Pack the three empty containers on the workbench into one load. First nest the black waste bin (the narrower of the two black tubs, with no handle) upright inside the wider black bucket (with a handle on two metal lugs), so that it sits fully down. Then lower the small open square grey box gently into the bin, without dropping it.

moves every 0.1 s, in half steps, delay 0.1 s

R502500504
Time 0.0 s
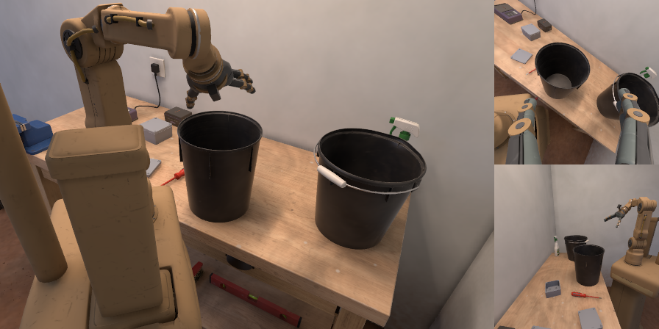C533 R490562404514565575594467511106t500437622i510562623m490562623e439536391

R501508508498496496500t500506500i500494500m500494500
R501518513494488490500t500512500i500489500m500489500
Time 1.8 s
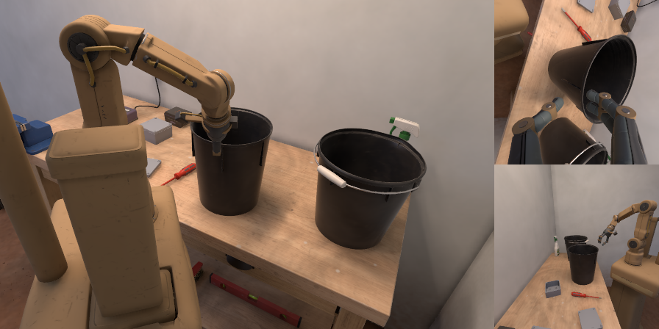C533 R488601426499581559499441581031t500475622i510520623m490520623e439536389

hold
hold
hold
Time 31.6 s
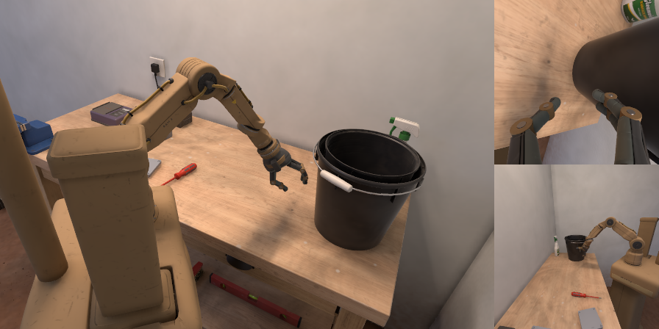C533 R540640441559581498580441496045t500470622i510528623m490533623e478559418

R470412501
R481408501
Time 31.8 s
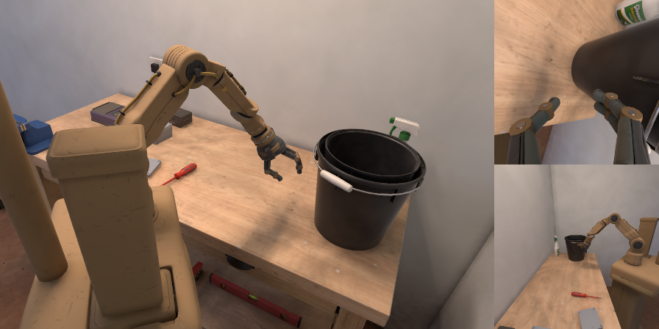C533 R536630441559581498581441496045t500470622i510529623m490530623e472553415

R486406502499500503500
R486410502
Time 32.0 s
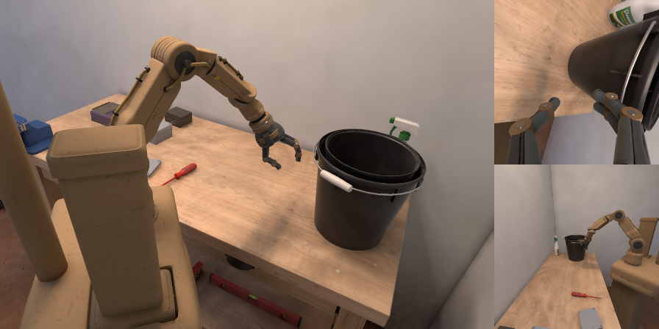C533 R534620441558581498581441496045t500470622i510529623m490530623e468548412

R486422503
R491436504
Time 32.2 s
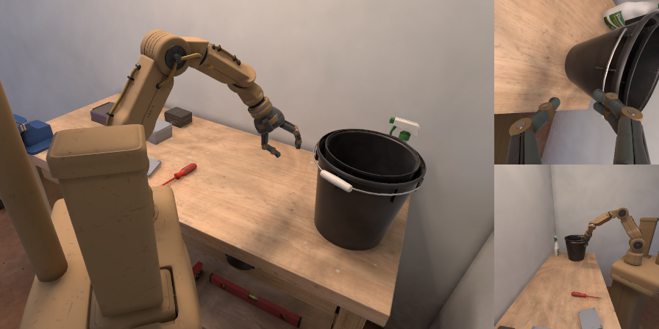C533 R532610441558581498581442497045t500470622i510529623m490530623e464545409

R493452503
R494468502501500502500
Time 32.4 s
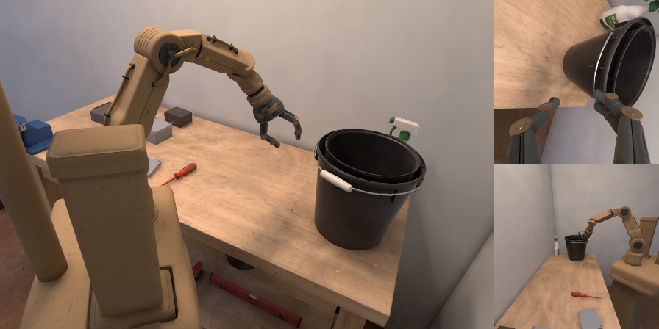C533 R531604441558582498581442497045t500470622i510529623m490530623e462543407

R499484503
hold
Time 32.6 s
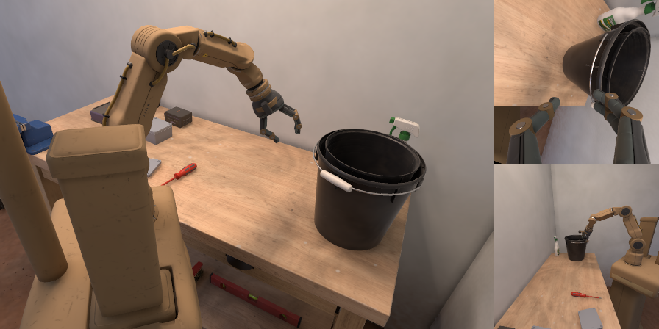C533 R531601441557582498582443496045t500470622i510529623m490530623e461542407

hold
hold
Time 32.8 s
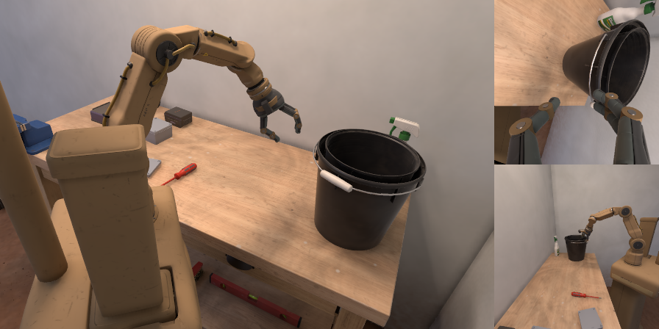C533 R531601441557582498582443496045t500470622i510529623m490530623e461542407

hold
hold
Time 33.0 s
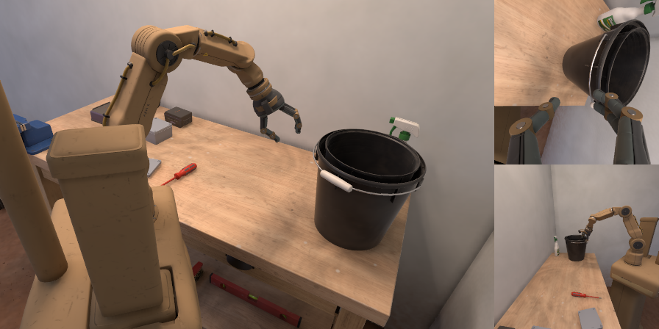C533 R531601441557582498582443496045t500470622i510529623m490530623e461542407

hold
R499500503
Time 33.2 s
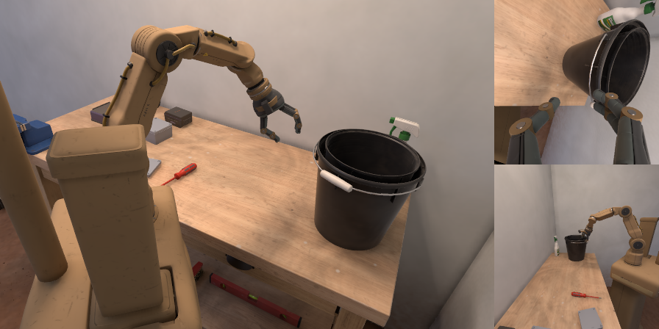C533 R531601441557582498582443496045t500470622i510529623m490530623e461542407

hold
hold
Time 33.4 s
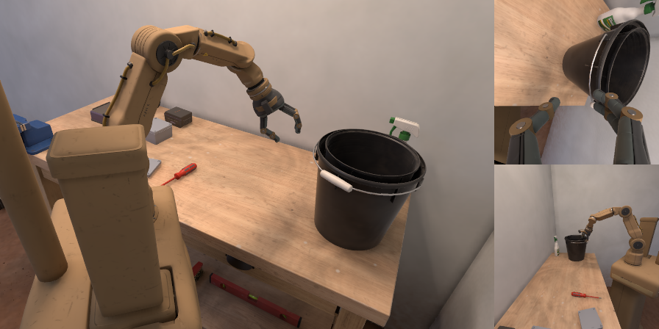C533 R531601441557582498582443496045t500470622i510529623m490530623e461542407

done
